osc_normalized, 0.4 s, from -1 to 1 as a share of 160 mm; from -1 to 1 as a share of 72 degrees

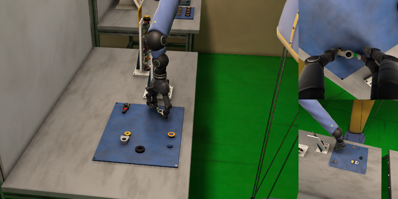R 634 -266 31, 0 0 -100, 61 -79 0, 73, tips 0 -44 182, 15 53 178, -15 51 182. Base. Camera 666 1321 1022, 1 -86 -51, -100 -1 0

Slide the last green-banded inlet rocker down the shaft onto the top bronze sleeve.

[-0.004, -0.039, 0.351, 0.002, 0.000, -0.188, 0.23, 0.000, 0.000, 0.000, 0.000, 0.000, 0.000, 0.000, 0.000, 0.000, 0.000, 0.000, 0.000]
